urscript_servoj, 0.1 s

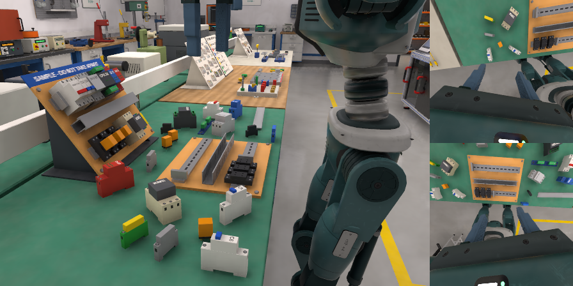R joints 112 25 -77 113 117 -101 77, 321 -49 440, 0 0 -100, 27 -96 0, 64. L joints -1 101 20 130 111 -97 21, 299 343 372, 0 -1 -100, -37 -93 1, 66. Torso joints 493. Base. Camera 171 865 420, 21 -91 -37, -98 -22 0
servoj([1.9501, 0.4364, -1.3476, 1.9697, 2.0421, -1.7672, 1.3441]) # right
rq_move(106) # right
servoj([-0.0152, 1.7591, 0.3569, 2.2606, 1.9395, -1.7015, 0.3736]) # left
rq_move(101) # left
set_torso([0.493])
set_base([0.000, 0.000, 0.0000])

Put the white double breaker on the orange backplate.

servoj([1.8517, 0.6417, -1.3777, 2.0613, 1.9477, -1.7739, 1.0198]) # right
rq_move(121) # right
servoj([-0.0175, 1.4647, 0.3368, 2.3152, 1.7137, -1.8770, 0.1092]) # left
rq_move(121) # left
